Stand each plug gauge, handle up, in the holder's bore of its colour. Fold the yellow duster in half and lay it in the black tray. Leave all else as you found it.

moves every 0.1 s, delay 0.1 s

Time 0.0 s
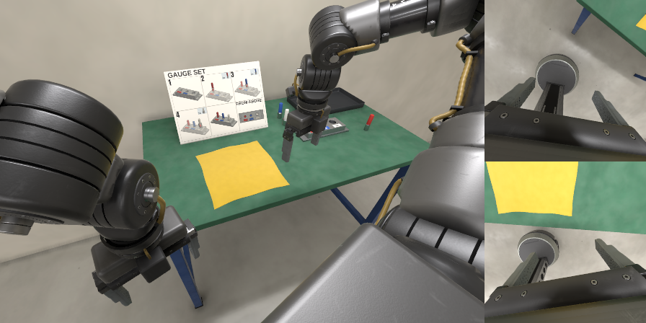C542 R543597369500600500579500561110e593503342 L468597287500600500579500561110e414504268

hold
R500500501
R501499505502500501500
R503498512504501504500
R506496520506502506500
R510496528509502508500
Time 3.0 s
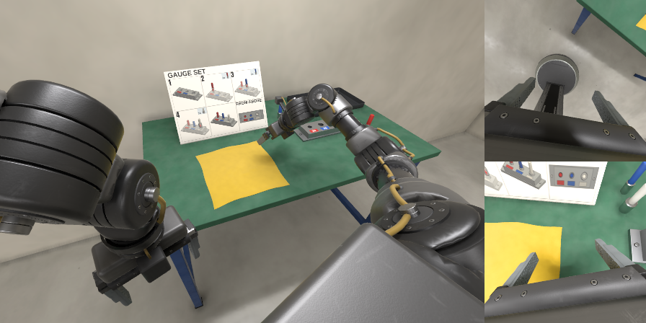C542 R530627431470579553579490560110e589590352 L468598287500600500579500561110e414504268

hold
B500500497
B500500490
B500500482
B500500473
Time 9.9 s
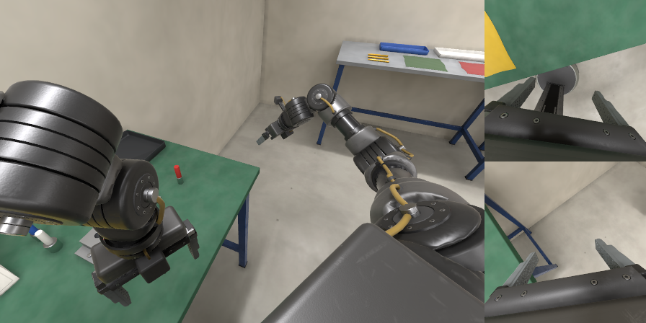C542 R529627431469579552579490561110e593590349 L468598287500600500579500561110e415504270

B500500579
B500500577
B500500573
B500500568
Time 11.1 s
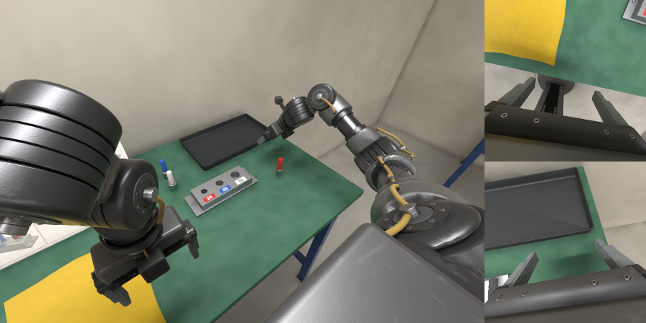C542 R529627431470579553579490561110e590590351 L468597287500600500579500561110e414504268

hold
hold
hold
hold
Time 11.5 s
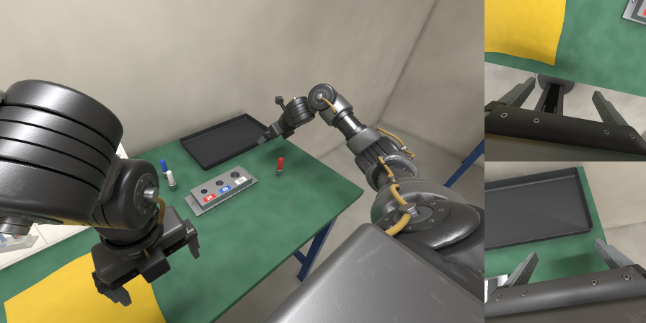C542 R530627431469579553579490561110e590590351 L468597287500600500579500561110e414504268

R501498491496500498460e499492504
R503497483492501496460e499483508
R503494477489501494460e499474511
R503493474488501493460e502464512
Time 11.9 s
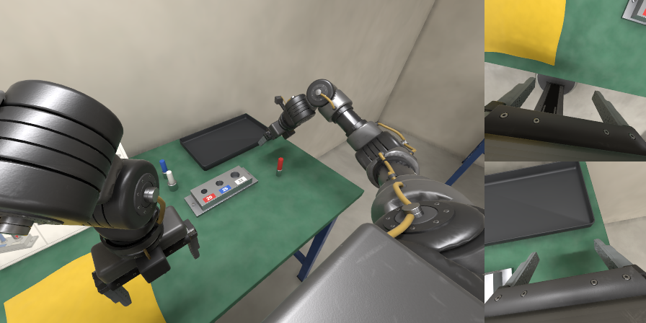C542 R530626427473584547579491561099e589587353 L468597287500600500579500561110e414504268

R504493473488501493460e505453512
R506494473487501493467e504449511
R506494473487501493500e501450509
R506494472487501493500e497453508
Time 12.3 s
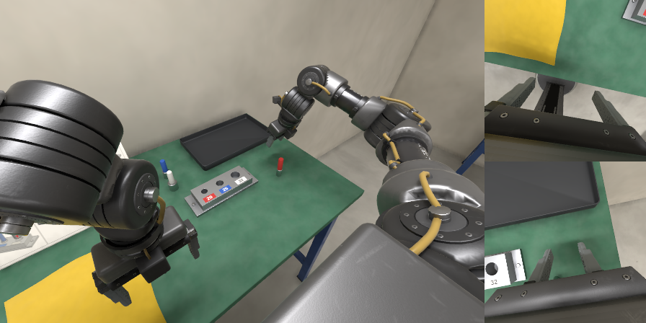C542 R532624416482593533579494561045e591570357 L468597287500600500579500561110e414504268

R506494471486501493500e494455507
R506493470485500492500e490457506 Le500499500
R506492468485500492500e485458505
R506493469486500492500e485464504
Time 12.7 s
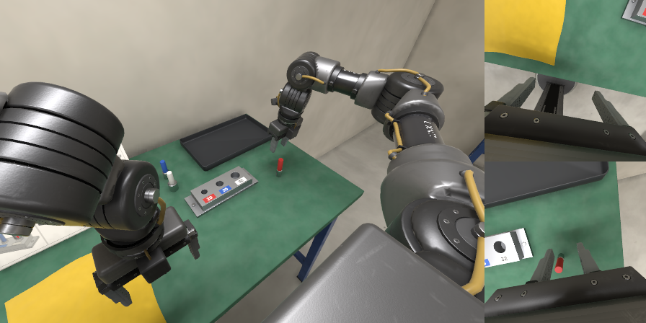C542 R534622405491598515579497562045e589553360 L468598287500600500579500561110e414504268

R505493474488500493500e488470502
R504495482491500495500e488479502
R503497491e493488501
R501499497498500499500e498495500
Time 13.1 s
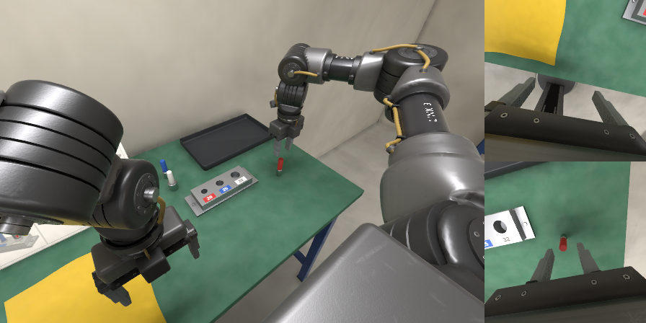C542 R536619396500600501579500561045e585540361 L468597287500600500579500561110e414504268

Re499498500
hold
hold
hold
hold
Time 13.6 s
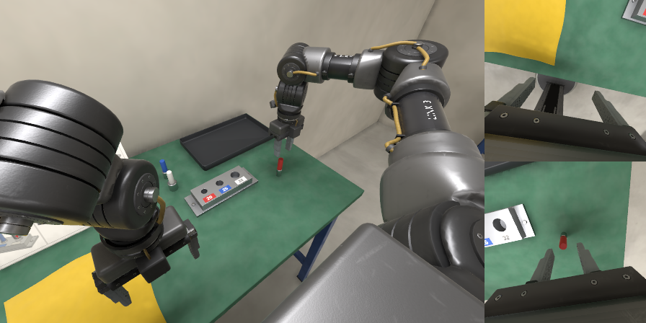C542 R536619395500600500579500561045e584539361 L468597287500600500579500561110e414504268

R499509497e500500500
R498519495e498501501
R498526495e497506502
R499527497e499511502
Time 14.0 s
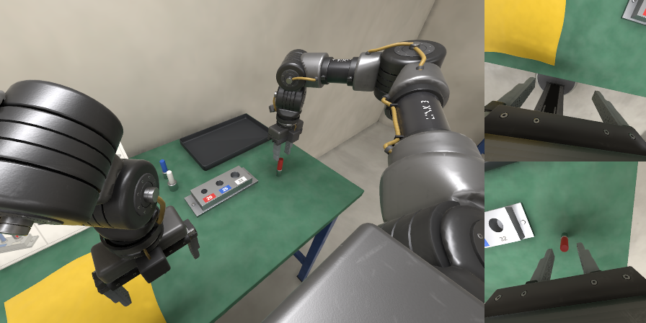C542 R536624394500600500579500561045e583539361 L468598287500600500579500561110e414504268

R500525499e499512502
R500520500e497508502
R500512500
hold
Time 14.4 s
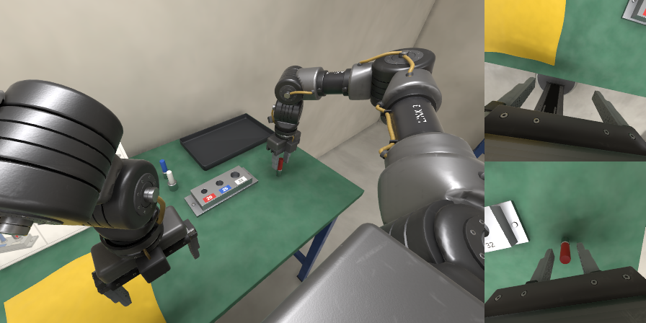C542 R535633394500600500579500561045e582543362 L468597287500600500579500561110e414504267

hold
hold
R500499500500500500460
R500500500500500500460
R500500500500500500460
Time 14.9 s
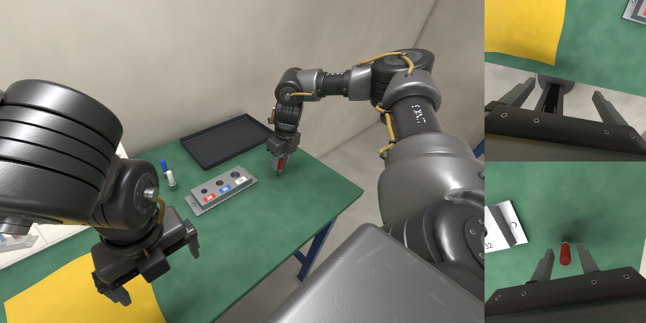C542 R535633394500600500579500561044e582543362 L468597287500600500579500561110e414504268

R500500499500500500471
hold
hold
R500497500
R499484500
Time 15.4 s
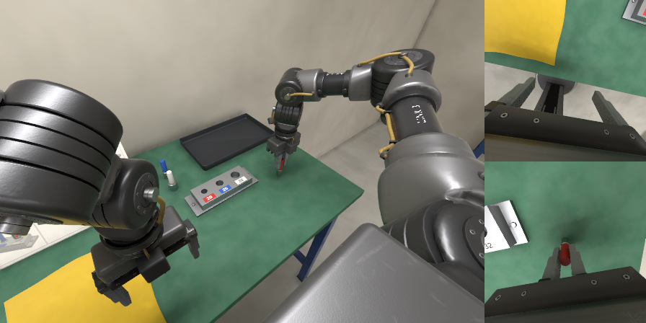C542 R535633394500600500579500561017e582543362 L468597287500600500579500561110e414504267

R495469498500499500500e499482498
R480465492500494500500e489475500
R465468485500488500500e477475503
R452479480500483499500
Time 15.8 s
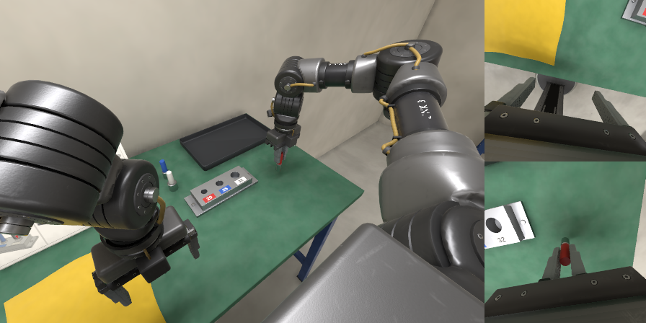C542 R532625393500600500577500564017e581538361 L468598287500600500579500561110e414504267

R447488479500482499500
R445493478500481500500
R445493478500481501500
R445492477500481501500e454489503
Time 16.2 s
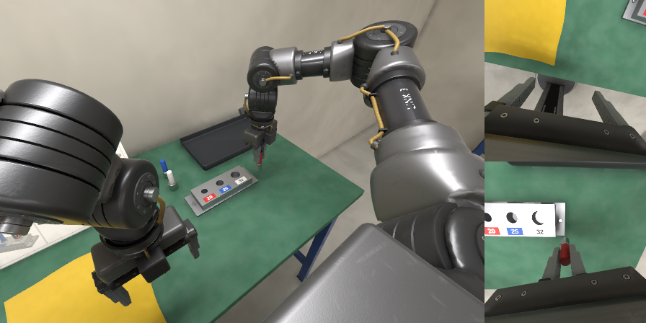C542 R513618385501600500560499580017e567532364 L468597287500600500579500561110e414504267

R444492476500481500500e449483499
R444492476500481500500e447480495
R444493477500481500500e448485493
R446495478500481501500e449492492
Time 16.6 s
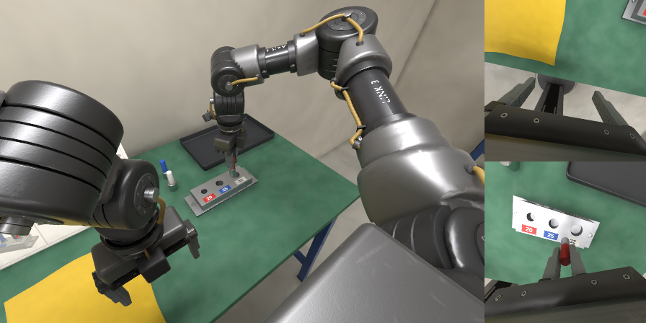C542 R491615375501600500536499593017e547526364 L468598287500600500579500561110e414504268

R450501480499483500500e453499492
R466512486500488500500e465506495
R482521492500494500500e480512499
R495518497500498501500
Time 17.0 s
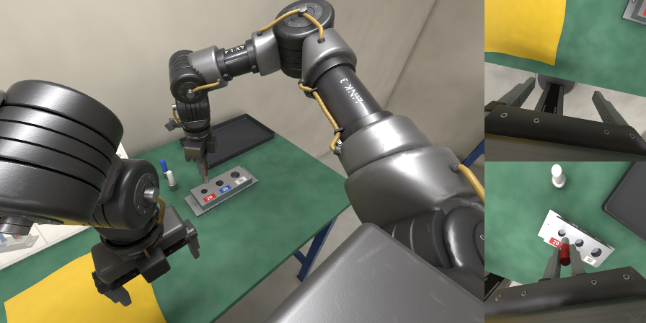C542 R471616368501600500514500599017e528525361 L468597287500600500579500561110e414504268

R499508500
hold
hold
hold
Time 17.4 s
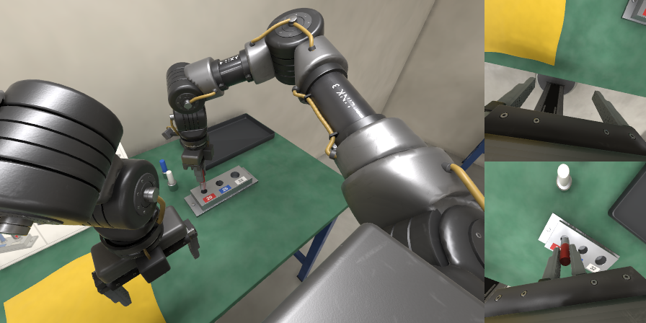C542 R470621367500600500512500599017e526528361 L468597287500600500579500561110e414504267

hold
hold
R501507499
R501514498
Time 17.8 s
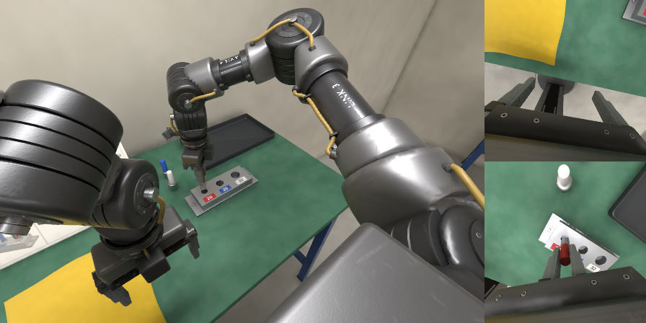C542 R470621367500600500513500599017e527528361 L468597287500600500579500561110e414504267

R500518498
R500517499
R500516499
R500515500
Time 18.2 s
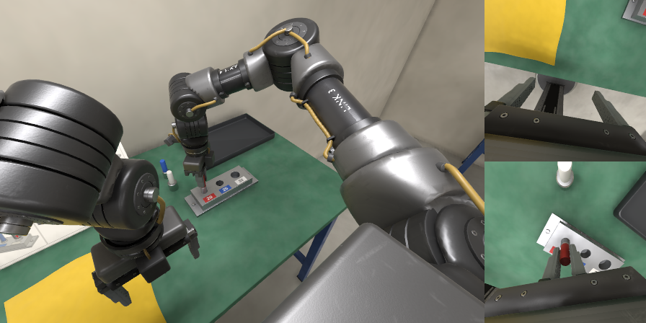C542 R470627366500600500513500599017e526532362 L468597287500600500579500561110e414504267

R500510500
hold
hold
R500501500500500500527
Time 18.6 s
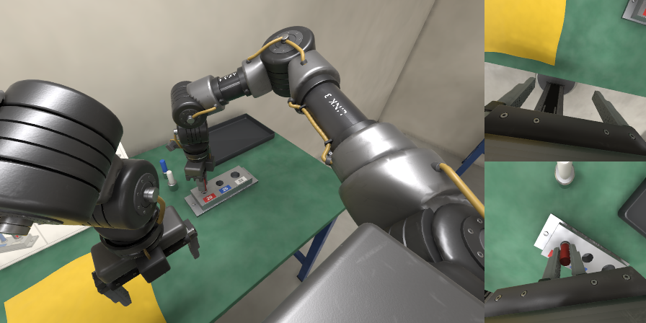C542 R470631367500600500513500599017e525535363 L468597287500600500579500561110e414504268

hold
hold
hold
hold
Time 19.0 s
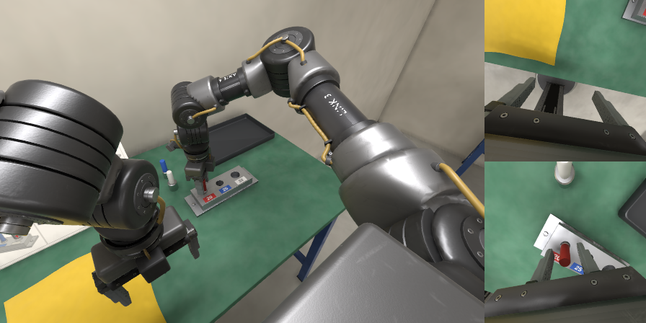C542 R470631366500600500512500599044e525535363 L468597287500600500579500561110e414504267

hold
hold
hold
hold
R500486499
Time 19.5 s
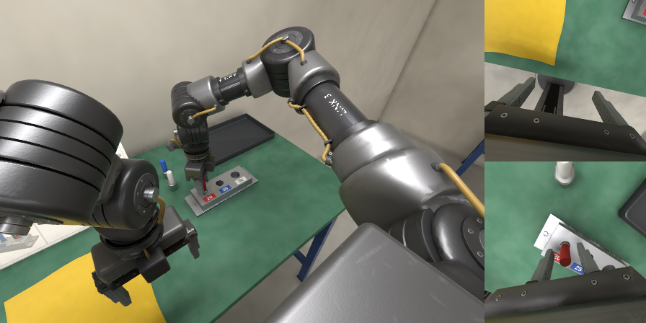C542 R470631366500600500513500599044e525535363 L468597287500600500579500561110e414504267

R498472500
R489463506501502503500e501475494
R478465513501504506500
R465477521502506509500
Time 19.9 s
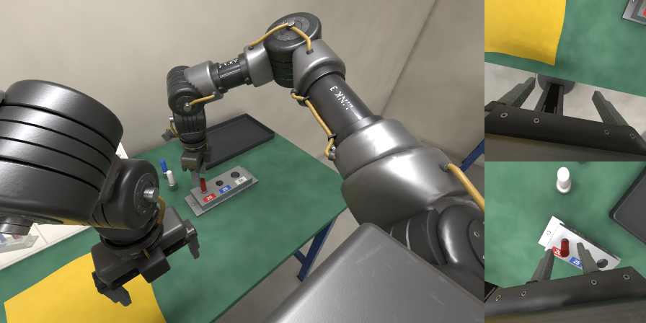C542 R467621368497600501514499599044e526529362 L468597287500600500579500561110e414504268

R457492527502508511500
R452502530503509513500
R451504531503509514500
R452504530504509513500
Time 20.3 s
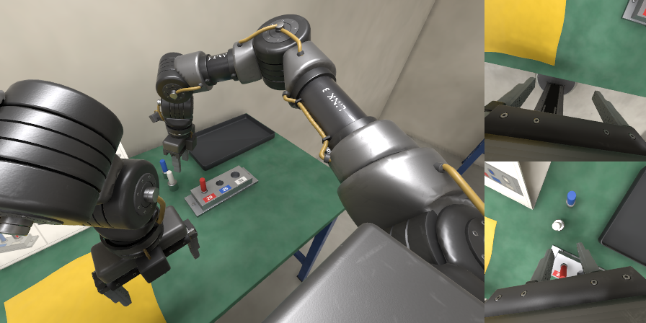C542 R450617378482598505525500597044e521530360 L468597287500600500579500561110e414504267

R454503530504509513500e477516495
R461502525504508511500
R470502520504506509500
R483502511
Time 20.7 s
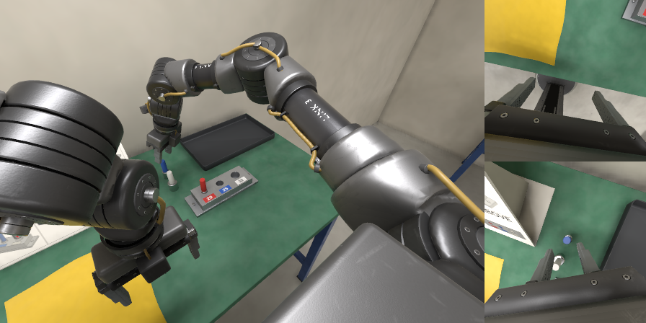C542 R434618389468594512536500593044e512536358 L468598287500600500579500561110e414504268

R493500505
R498500501501501501500
hold
hold
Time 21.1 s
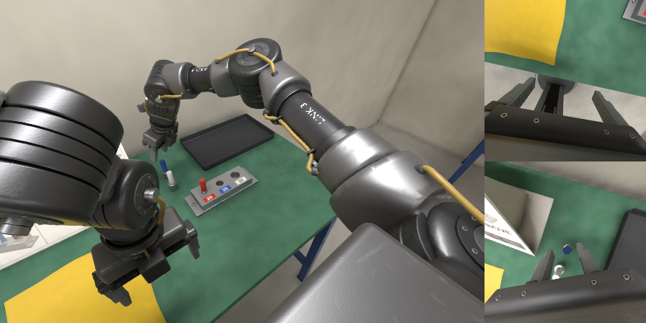C542 R430619391466593514538500593044e510538358 L468598287500600500579500561110e414504268

hold
R500514500
R499529500
R499537500
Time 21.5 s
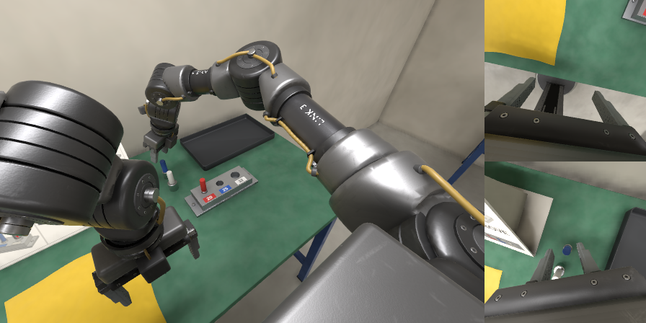C542 R430622391466593515538500593044e510540358 L468598287500600500579500561110e414504268

R499534501
R500521501
hold
hold
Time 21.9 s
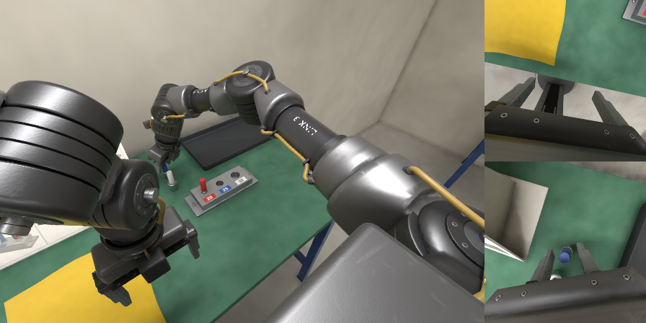C542 R430634391466593514538500593044e508548358 L468598287500600500579500561110e414504267

hold
hold
R500500500500500500460
R500500500500500500460
